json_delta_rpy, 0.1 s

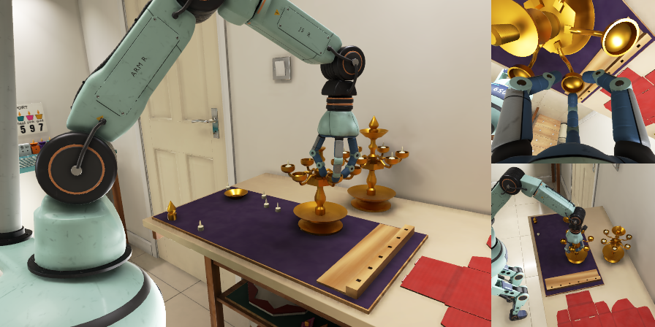R 430 -269 184, -7 3 -100, -4 -100 -3, 38, tips 0 -29 146, 22 12 146, -24 13 146. Base. Camera -299 -571 418, 76 60 -25, 60 -79 -6

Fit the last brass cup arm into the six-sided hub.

{"arm": {"position": {"x": 0.4, "y": 0.6, "z": 6.8}, "grip": 0.35, "middle": {"middle_x": -1.0, "middle_y": 0.8, "middle_z": -0.1}}}
